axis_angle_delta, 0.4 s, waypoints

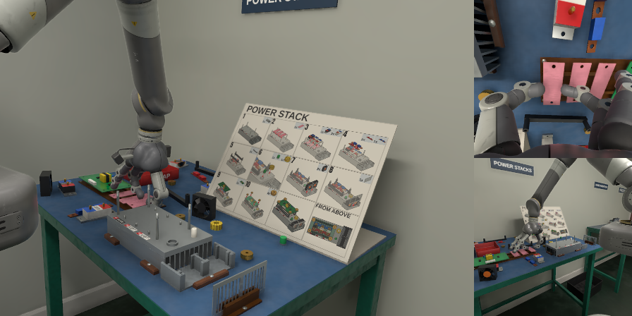R 581 132 21, 3 12 -99, 24 96 13, 27, tips 0 -26 158, 30 115 164, 0 24 160, -30 115 164. Base. Camera -134 -564 391, 84 49 -24, 51 -86 6

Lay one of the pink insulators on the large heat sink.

position: -2.7 -3.1 6.9; rotation: 0.91 -0.38 -0.13 0.7; gripper: 2.5; thumb: 0.0 0.1 -0.1; index: 0.0 0.0 0.0; middle: 0.0 -0.1 0.0; ring: 0.0 0.0 0.0
base: 0.0 0.0 0.0
